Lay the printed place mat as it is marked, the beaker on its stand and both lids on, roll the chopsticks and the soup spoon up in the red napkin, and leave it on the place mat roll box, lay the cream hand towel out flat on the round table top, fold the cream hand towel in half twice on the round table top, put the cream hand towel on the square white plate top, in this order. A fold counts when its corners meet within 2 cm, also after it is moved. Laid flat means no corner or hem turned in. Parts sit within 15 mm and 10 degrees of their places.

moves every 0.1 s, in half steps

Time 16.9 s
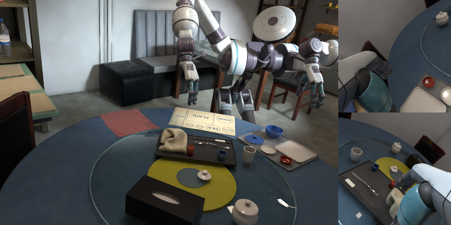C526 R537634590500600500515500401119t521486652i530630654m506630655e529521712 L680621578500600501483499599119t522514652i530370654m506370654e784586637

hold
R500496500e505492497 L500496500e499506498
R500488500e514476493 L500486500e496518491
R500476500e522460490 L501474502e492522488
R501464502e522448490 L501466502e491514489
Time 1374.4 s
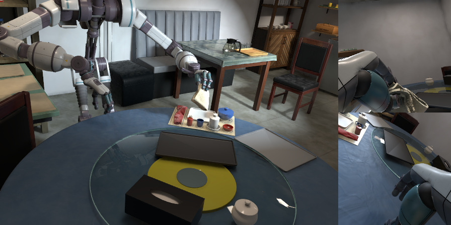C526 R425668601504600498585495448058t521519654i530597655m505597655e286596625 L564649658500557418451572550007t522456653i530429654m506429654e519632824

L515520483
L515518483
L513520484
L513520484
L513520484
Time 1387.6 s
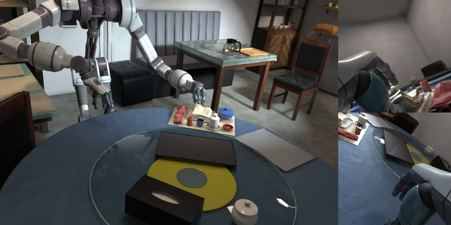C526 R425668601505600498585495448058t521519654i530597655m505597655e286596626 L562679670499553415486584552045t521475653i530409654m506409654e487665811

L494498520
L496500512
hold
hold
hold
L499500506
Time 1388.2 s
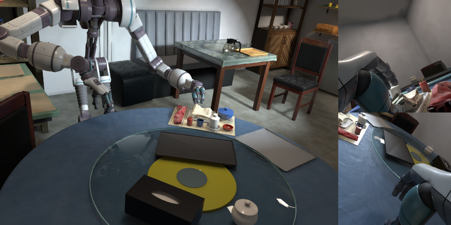C526 R425668601505600498585495448058t521519654i530597655m505597655e286596626 L561679672499553415486584552045t521475653i530409654m506409654e486665814

L498500511
L496500519e499496520
L494498523
L494498528
L494496528
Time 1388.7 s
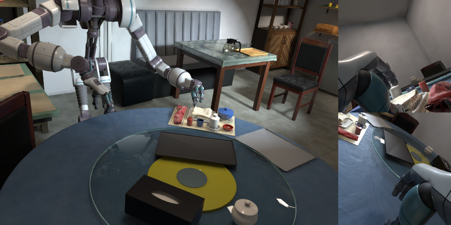C526 R425668601505600498585495448058t521519654i530597655m505597655e286596625 L560679677499553415486584552045t521475653i530409654m506409654e484664818

L494498528
L493498526
L494496528502500503500
L497492528504500507500
L498486530505500508500e514472543
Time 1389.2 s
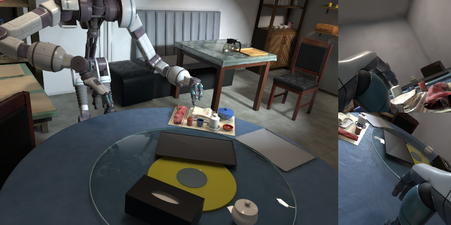C526 R425668601505600498585495448058t521519654i530597655m505597655e286596625 L559678684498554416484583554045t521475653i530409654m506409654e483662825

L499488532507498510500
L499484532509498511500
L501486531509498511500
L501484531507498510500
L499486532507498510500
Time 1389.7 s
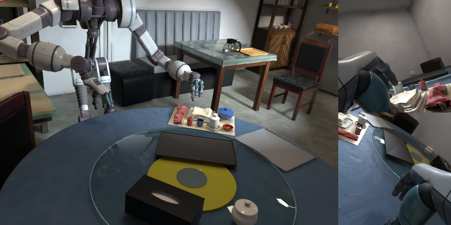C526 R425668601505600498585495448058t521519654i530597655m505597655e286596626 L559675691494559419477578558045t521475653i530409654m506409654e487654837

L499484532508498512500
L502484532509498511500
L499486532509498511500e521452543
L500486529507498510500e519452540
L499488524505500508500e515462531
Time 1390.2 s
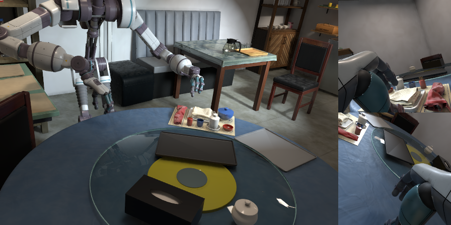C526 R425668601505600498585495448058t521519654i530597655m505597655e286596626 L558671700489564424468570564045t521475653i530409654m506409654e491642848

L500492519504500507500e511474521
Le505486511
hold
hold
hold
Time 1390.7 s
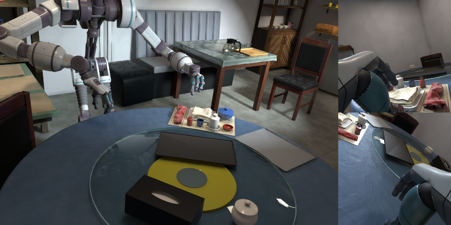C526 R425668601505600498585495448058t521519654i530597655m505597655e286596626 L558670703488565425466568565045t521475653i530409654m506409654e492639851

hold
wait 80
R499498503t500497500i500503500m500503500 L498498501t501503500i500497500m500497500
Rt500493500i500507500m500507500 L499496503t501507500i500493500m500493500
R497494507t500490500i500510500m500510500 L496492505503498501500t500509500i500491500m500491500
R495492508499502498500t500489500i500511500m500511500 L494490506t500511500i500490500m500490500
